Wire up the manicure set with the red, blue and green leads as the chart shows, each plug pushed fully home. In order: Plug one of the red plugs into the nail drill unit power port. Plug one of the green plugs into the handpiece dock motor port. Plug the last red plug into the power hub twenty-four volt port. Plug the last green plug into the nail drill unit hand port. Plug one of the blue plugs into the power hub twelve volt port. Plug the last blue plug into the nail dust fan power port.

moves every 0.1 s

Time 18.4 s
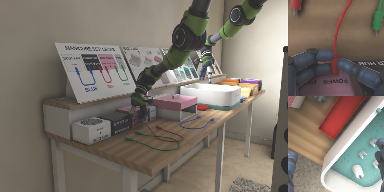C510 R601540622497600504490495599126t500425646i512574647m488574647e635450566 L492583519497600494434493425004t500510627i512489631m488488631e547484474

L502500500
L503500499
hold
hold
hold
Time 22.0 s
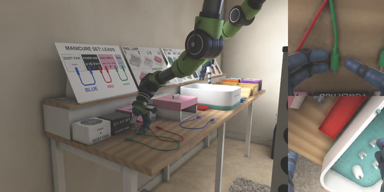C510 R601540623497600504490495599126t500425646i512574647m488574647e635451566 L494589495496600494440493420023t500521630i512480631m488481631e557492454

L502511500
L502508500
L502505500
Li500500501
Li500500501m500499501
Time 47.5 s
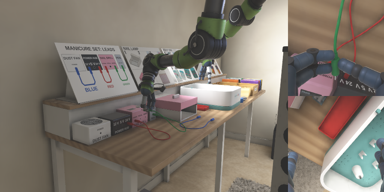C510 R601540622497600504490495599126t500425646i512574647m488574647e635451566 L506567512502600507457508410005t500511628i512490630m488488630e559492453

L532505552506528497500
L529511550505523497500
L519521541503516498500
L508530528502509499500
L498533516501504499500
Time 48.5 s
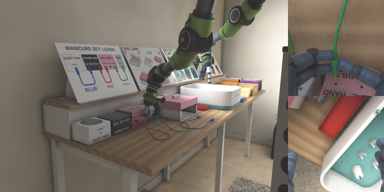C510 R601540623497600504490495599126t500425646i512574647m488574647e635451566 L511583534509599511434514426005t500511628i512490630m488488630e553487471

hold
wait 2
L500500501
L498501502
L497501503
L497500502500499500500
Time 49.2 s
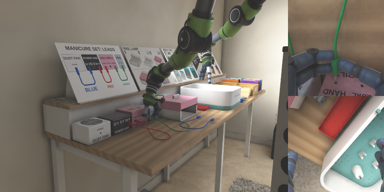C510 R601540623497600504490495599126t500425646i512574647m488574647e635451566 L510584534509599511434514426005t500511628i512490630m488488630e552486473

L497499503
L498499503
L498499503
L497499503
L497499503
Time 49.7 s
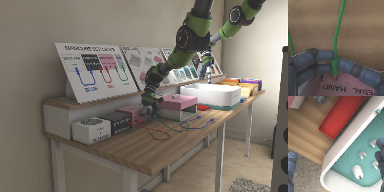C510 R601540623497600504490495599126t500425646i512574647m488574647e635451566 L508583536509599511435514426005t500511628i512489630m488488630e551485475

L497499503
L497498504
L496498505
L495498505
L495498505
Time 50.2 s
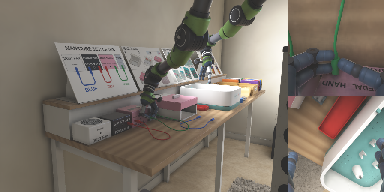C510 R601540622497600504490495599126t500425646i512574647m488574647e635451566 L507583536509599511435514426005t500511628i512489630m488488630e550484477

L495497506
L494497506
L493497507
L492497508
L492498508
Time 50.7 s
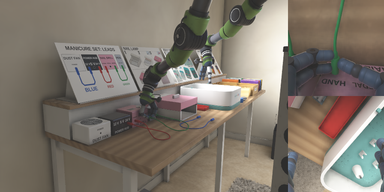C510 R601540622497600504490495599126t500425646i512574647m488574647e635451566 L506583537509599511434514426005t500511628i512489630m488488631e549483478

hold
L495499506
L496499505
L498500503
L501500501
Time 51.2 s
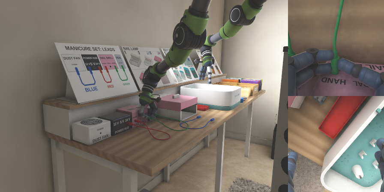C510 R601540622497600504490495599126t500425646i512574647m488574647e635450566 L505584537509599511434514426005t500510627i512489631m488488631e548483479

L503500500
L503500499
L503500499
hold
hold
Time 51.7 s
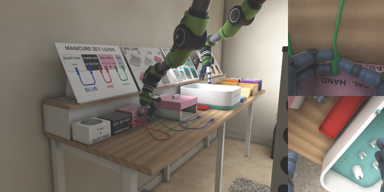C510 R601540623497600504490495599126t500425646i512574647m488574647e635451566 L505584537508599511435514426005t500510627i512489631m488488630e549484478

Li500509495m500509495
Lt500495497i500505497m500505497
Lt500503500i500497499m500498499
Lt500509502i500492500m500493500
Lt500510502i500492500m500493500
Lt500509502m500494500
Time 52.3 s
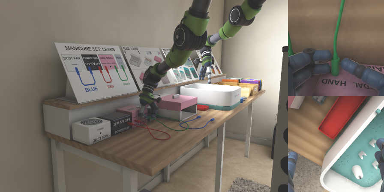C510 R601540623497600504490495599126t500425646i512574647m488574647e635451566 L506584537509599511435514426017t500518629i512483630m488483630e549484478

Lt500503501m500497500
hold
L501499500
L502491498
L504482495
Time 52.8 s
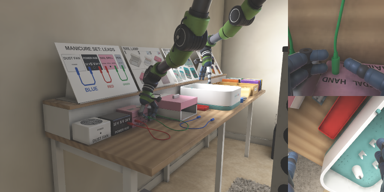C510 R601540623497600504490495599126t500425646i512574647m488574647e635451566 L506582537509599511435514426023t500521630i512481630m488480630e549484477

L513475488500501500500
L524473482500503501500
L540478483499509501500
L552484488498517502500
L560491496497525502500
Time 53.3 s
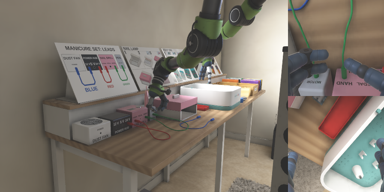C510 R601540622497600504490495599126t500425646i512574647m488574647e635451566 L520572531508599509425512435023t500521630i512481630m488480630e559490462

L563495502497530503500
L562498506498533503500
L559499509498534504500
L556501510498535504500
L554502511499535504500
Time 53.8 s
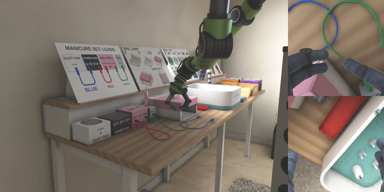C510 R601540623497600504490495599126t500425646i512574647m488574647e635451566 L546571534504600502402504481023t500521630i512481630m488480630e567492455

L553503512500535504500
L552504514500534504500
L553506517500534504500
L553507519501534504500
L555509521501534503500
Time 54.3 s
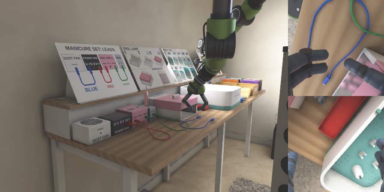C510 R601540622497600504490495599126t500425646i512574647m488574647e635451566 L569573541497600501406497533023t500521630i512481630m488480630e571492456

L555510522502533503500
L553510522502529502500
L548510520502524502500
L540508517502518501500
L531507514501512501500
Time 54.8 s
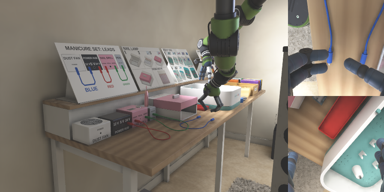C510 R601540623497600504490495599126t500425646i512574647m488574647e635451566 L590576550494600504426493567023t500521630i512481630m488480630e578490464

L519505508501507500500
hold
hold
hold
hold
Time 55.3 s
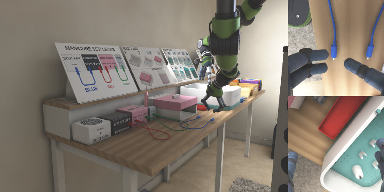C510 R601540622497600504490495599126t500425646i512574647m488574647e635451566 L593577551495600505429492570023t500521630i512481630m488480630e579489466

L502502501
L502505501
L502512502
L502518502
L502523502499500500500
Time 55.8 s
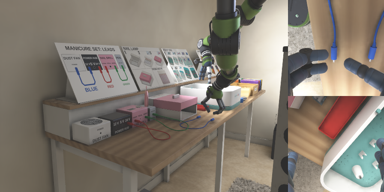C510 R601540622497600504490495599126t500425646i512574647m488574647e635451566 L593581552495600505429493570023t500521630i512481630m488480630e580488468

L502524501
L502523501
L502521501
L502518501
L502515501
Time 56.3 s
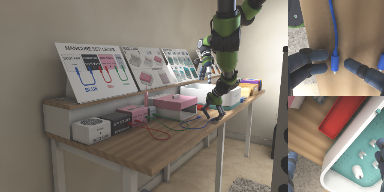C510 R601540623497600504490495599126t500425646i512574647m488574647e635451566 L593589552495600505429493570023t500521630i512481630m488480630e583485474

L502513501
L502510501
hold
Lm500500501
hold
Li500499501
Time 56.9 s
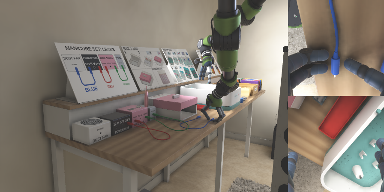C510 R601540622497600504490495599126t500425646i512574647m488574647e635451566 L593591552495600505429493570023t500521630i512481630m488481630e584484477

hold
Lt500495500i500504501m500504501
hold
Lt500495500i500504501m500504501
Lt500495500i500504501m500504501
Lt500495500i500504500m500504500
